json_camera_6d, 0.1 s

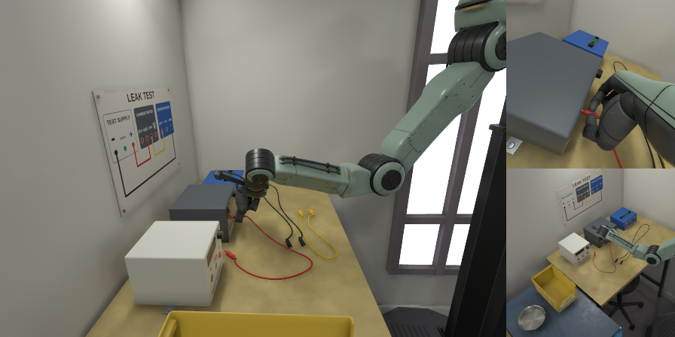R -45 159 846, -24 91 33, 11 -32 94, 0, tips 21 43 128, 25 67 131, 8 54 75, -14 52 67. Camera 457, -5 -95 -32
{"arm": {"position": [-0.045, 0.159, 0.846], "rotation": [-0.964, -0.264, 0.021, 0.107, -0.317, 0.942], "gripper": 0.000, "thumb": [0.021, 0.043, 0.128], "index": [0.025, 0.067, 0.131], "middle": [0.008, 0.054, 0.075], "ring": [-0.014, 0.052, 0.067]}}

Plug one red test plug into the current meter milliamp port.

{"arm": {"position": [-0.055, 0.157, 0.845], "rotation": [-0.964, -0.266, 0.014, 0.101, -0.316, 0.943], "gripper": 0.000, "thumb": [0.026, 0.058, 0.121], "index": [0.028, 0.051, 0.120], "middle": [0.008, 0.054, 0.076], "ring": [-0.014, 0.052, 0.067]}}
